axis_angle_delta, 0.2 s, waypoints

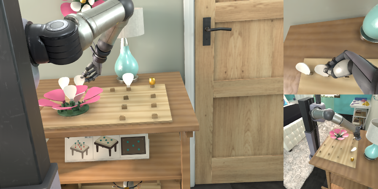R 611 -117 876, -20 81 -55, 69 -28 -67, 0, tips 13 31 104, 18 42 105, 3 44 104, -11 40 103. Base. Camera -649 -340 1237, 94 -3 -35, -6 -100 -7

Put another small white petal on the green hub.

position: -0.1 0.0 2.1; rotation: -0.68 0.21 0.71 0.6; thumb: 0.1 1.2 -0.4; index: 0.0 -0.3 -0.2; middle: 0.0 -0.2 -0.1; ring: 0.0 -0.2 -0.1
